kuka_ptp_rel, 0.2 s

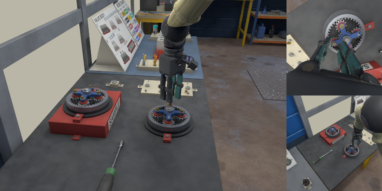R joints 149 -14 -19 117 34 -41 169, 651 -294 92, 1 0 -100, 44 90 0, 32. Torso joints 561. Base. Camera 456 475 509, 32 -82 -47, -93 -36 0

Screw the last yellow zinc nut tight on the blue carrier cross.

PTP_REL {A1 0.83, A2 0.51, A3 -0.04, A4 0.09, A5 -1.03, A6 -0.10, A7 -1.80}
